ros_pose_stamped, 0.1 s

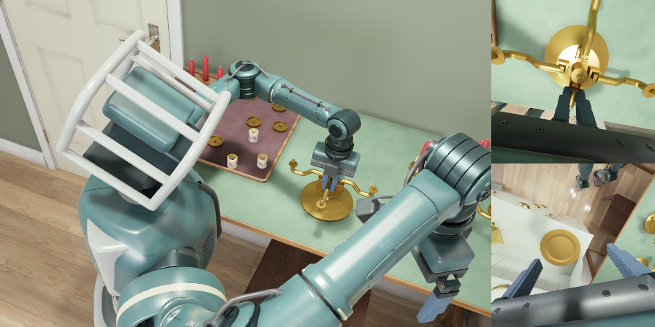R 372 -305 473, 0 0 -100, 0 100 0, 110. L 485 176 105, -1 -1 -100, 83 -56 0, 11. Base. Camera 58 -603 1040, 17 68 -71, 98 -20 4
right_pose: {position: {x: 0.3717, y: -0.3047, z: 0.4727}, orientation: {x: 0.000, y: -1.000, z: 0.000, w: 0.000}}
right_gripper: {position: 0.1100}
left_pose: {position: {x: 0.4852, y: 0.1764, z: 0.1046}, orientation: {x: 0.883, y: 0.469, z: -0.005, w: 0.004}}
left_gripper: {position: 0.0109}
base: {forward: 0.0000, left: 0.0000, turn_left: 0.000}

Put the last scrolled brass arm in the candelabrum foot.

right_pose: {position: {x: 0.3716, y: -0.3047, z: 0.4727}, orientation: {x: 0.000, y: -1.000, z: 0.000, w: 0.000}}
left_pose: {position: {x: 0.4852, y: 0.1764, z: 0.1041}, orientation: {x: 0.883, y: 0.469, z: -0.006, w: 0.005}}
left_gripper: {position: 0.0000}
